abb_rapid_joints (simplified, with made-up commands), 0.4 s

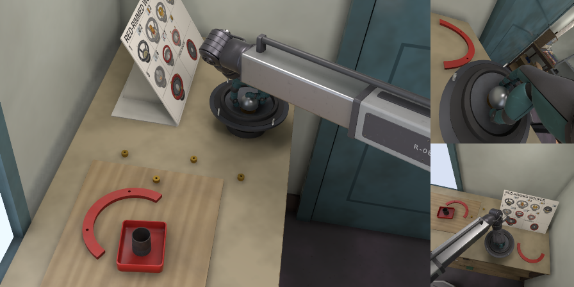R joints 19 83 267 -32 -102 118, 677 -324 94, -1 0 -100, -75 -66 0, 57, tips 15 12 122, 23 83 123, 6 83 123, -8 30 75, -18 32 66. Torso joints 703. Base. Camera 383 818 1059, 23 -68 -70, -92 -37 7
MoveAbsJ [18.8,83.1,266.7,-32.5,-101.8,118.2], v10, fine, tool0;
g_MoveTo 56.9;
Set_thumb [15.3,11.5,122.1];
Set_index [23.5,83.5,123.2];
Set_middle [6.1,83.2,122.8];
Set_ring [-8.4,30.1,74.6];
Set_little [-17.8,31.5,65.7];
Set_torso [703.4];
Set_base [0.0,0.0,0.0];

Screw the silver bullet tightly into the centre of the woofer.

MoveAbsJ [19.5,82.3,170.1,-36.3,-70.7,75.9], v1000, fine, tool0;
g_MoveTo 56.2;
Set_thumb [15.4,11.4,122.1];
Set_index [23.7,82.9,123.2];
Set_middle [6.0,83.5,122.9];
Set_ring [-8.4,31.3,78.1];
Set_little [-17.9,32.1,70.7];
